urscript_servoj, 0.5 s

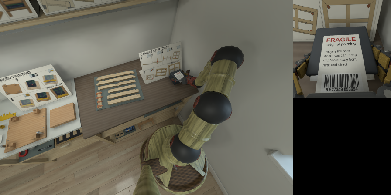R joints 39 36 36 90 112 44 23, 655 -281 39, 78 19 -60, 23 -97 -1, 120. Torso joints 261. Base. Camera 38 177 913, 46 -11 -88, -22 -98 0
servoj([0.6872, 0.6208, 0.6262, 1.5683, 1.9597, 0.7650, 0.3955])
rq_move(24)
set_torso([0.261])
set_base([0.000, 0.000, 0.0000])

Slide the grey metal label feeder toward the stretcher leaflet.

servoj([0.7185, 0.6824, 0.5789, 1.4946, 1.9122, 0.7419, 0.4714])
rq_move(46)
set_base([0.000, 0.000, 0.0001])
